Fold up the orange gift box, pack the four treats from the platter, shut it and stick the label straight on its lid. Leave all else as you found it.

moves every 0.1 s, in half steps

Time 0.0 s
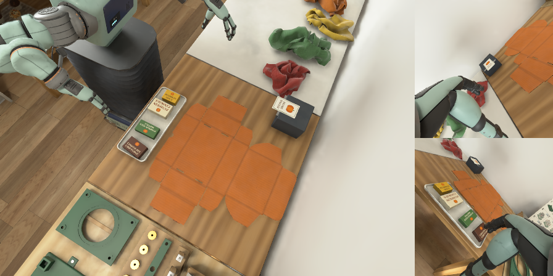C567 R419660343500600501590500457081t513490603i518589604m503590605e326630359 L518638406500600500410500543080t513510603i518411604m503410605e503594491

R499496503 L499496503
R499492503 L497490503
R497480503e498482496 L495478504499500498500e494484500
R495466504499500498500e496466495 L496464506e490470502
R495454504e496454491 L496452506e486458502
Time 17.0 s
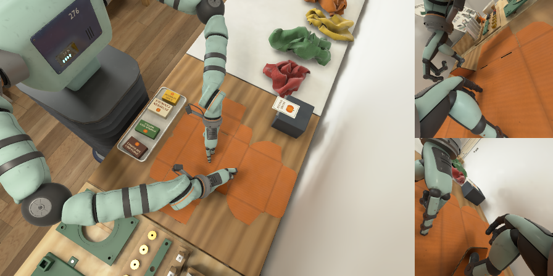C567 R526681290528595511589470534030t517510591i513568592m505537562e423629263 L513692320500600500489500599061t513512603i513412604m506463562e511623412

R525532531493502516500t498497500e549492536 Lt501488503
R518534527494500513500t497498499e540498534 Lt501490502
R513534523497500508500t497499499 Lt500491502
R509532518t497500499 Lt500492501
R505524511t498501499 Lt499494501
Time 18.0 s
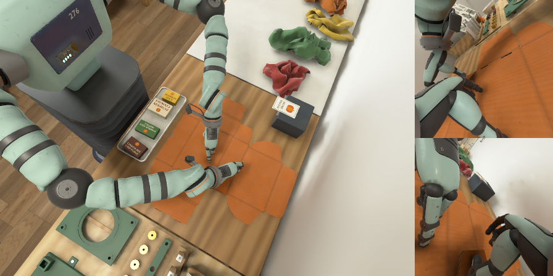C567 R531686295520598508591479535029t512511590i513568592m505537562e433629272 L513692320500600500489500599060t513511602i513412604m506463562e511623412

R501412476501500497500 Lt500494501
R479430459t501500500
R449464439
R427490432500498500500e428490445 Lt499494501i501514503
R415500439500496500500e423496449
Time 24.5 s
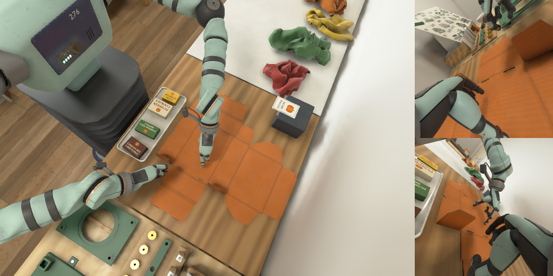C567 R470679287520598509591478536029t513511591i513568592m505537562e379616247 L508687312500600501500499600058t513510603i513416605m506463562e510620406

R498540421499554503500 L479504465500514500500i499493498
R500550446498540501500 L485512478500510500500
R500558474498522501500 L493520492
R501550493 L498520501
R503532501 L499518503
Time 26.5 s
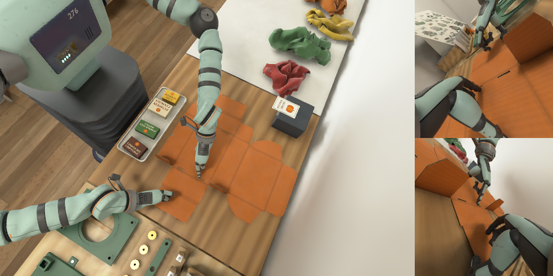C567 R474693275522598503597478512030t512510591i513568592m505537562e377631251 L506692307501600501505499600063t513512603i512409603m506463562e506625398

R509472505501498493500 Li505507503
R507462506502500488500 Lt502494502
R507452508501498487500 Li505508503
R512444513500498489500t499503498
R517436521500500494500t499503498 Lt501493502i505508503
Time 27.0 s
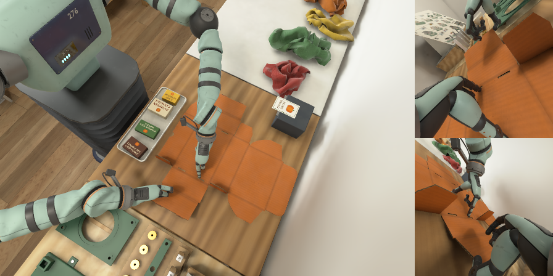C567 R475681277530595504594469512029t512511591i513568592m505537562e373628250 L506692307501600501505499600063t513512603i512409603m506463562e506625398

R521432530500500496500t499503498 Li505509503
R527434539500498496500
R528440547t501498501 Li506510504
R528448553t502497501 Lt500492503
R530456557t502497501 Li505511504
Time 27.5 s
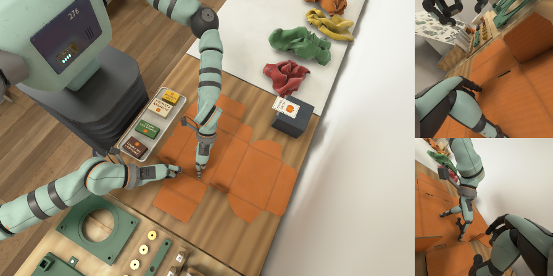C567 R483666289532594504594467513028t512512590i513568592m505537562e380628250 L506692307501600501505499600063t514512603i513410603m506463562e506625398

R528468553
R526478548
R516486530 Lt499491503i504511504
hold
hold
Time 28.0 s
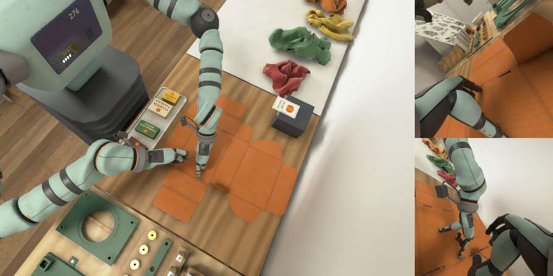C567 R487662298532594505594467513029t513511591i513568592m505537562e390631251 L506692307500600500504500600062t514512603i513410604m506463562e506625399

hold
Lt499490503i504511504
hold
R502500499
R504502498
Li504512504
Lt499489503
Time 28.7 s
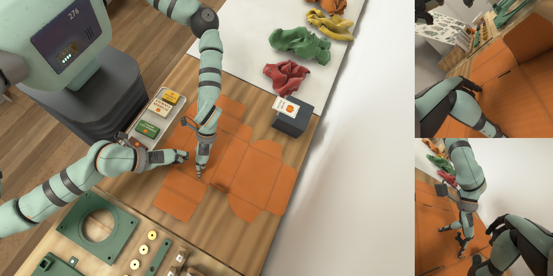C567 R487662297533594505594467513029t513511591i513568592m505537562e390631251 L506692307500600500504500600062t513511603i513410604m506463562e506625399

hold
hold
R493490494
R487488484499500503500
R476516467500500506500 Lt498489502i504513504
R463550450499500509500 Lt498488502
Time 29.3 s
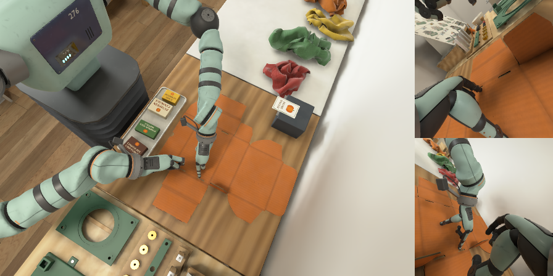C567 R483664292530595504594470513029t513511591i513568592m505537562e386628250 L506692307500600500504500600062t513512603i513410604m506463562e506625399

R458568444500500511500
R459572446500500511500
R461572447497502510500 Lt498488503
R466574453497500508500 Lt498488503
R479570470498500505500 Li503514504
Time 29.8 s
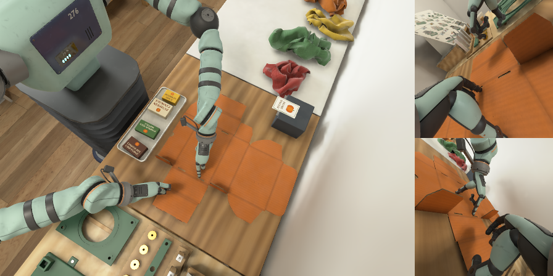C567 R472685277522598503597478513029t513511591i513568592m505537562e374627250 L506692307500600500504500600062t513512603i513410604m506463562e506625399

R492562486 Lt498487503
R499544498501500502500
R503528501 Li504514504
R508516499
R511508495 Lt499486503
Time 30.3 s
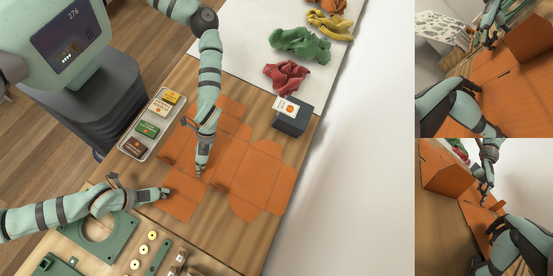C567 R472694276521598503597479513029t513511591i513568592m505537562e374632252 L506692307501600500504500600062t513512603i513410604m506463562e506625399

R512502493
R514502492
R517502493
R515502494 Li504515504
R509498496
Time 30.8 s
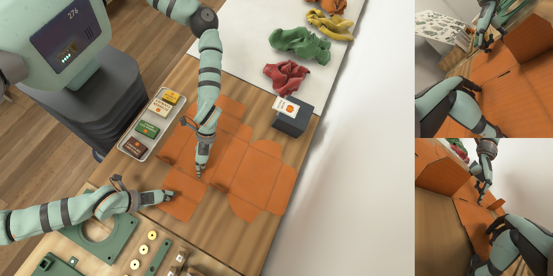C567 R475694275520598503597479513030t514510591i513568592m505537562e377632251 L506692307501600501504499600062t512511603i513410603m506463562e506625398

R506496498 Lt499486504
R506496498t498501500 Li504516505
hold
Rt497502500
Rt496502499
R504496500 Li504516504
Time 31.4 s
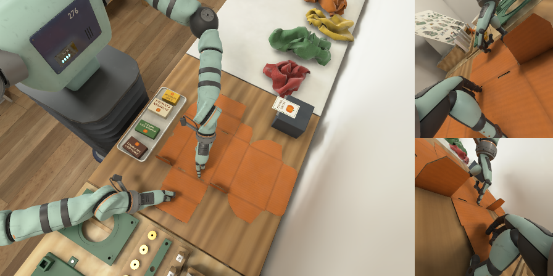C567 R475694274521598503597479513030t514510591i513568592m505537562e377632251 L506692307501600500504499600061t512511603i513410604m506463562e506625399

R503490497499496498500t496503499
R503480492500494496500t496503499 Lt500486503
R504470494501496491500
R504460500502498488500t495503499 Li505517505
R507452506502500488500
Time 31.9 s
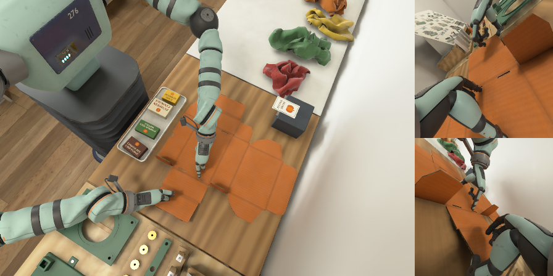C567 R475687274528596505595472515029t514511591i513568592m505537562e375629250 L506692307501600501504499600061t513510603i513410604m506463562e506625398

R509444511501500491500
R515436520501498493500
R518432529502498495500
R525432540t495503498 Li504516504
R530438548
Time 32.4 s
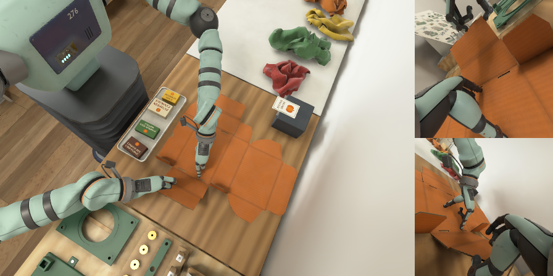C567 R479671282532595506593468515029t513511591i513568592m505537562e376626249 L506692307501600500504500600061t513511603i513411604m506463562e506625399

R533446554
R533456556 Lt500487503
R534466553e550512506 Lt500488503
R530476546e546510507
R518486529t500501499 Lt499489502
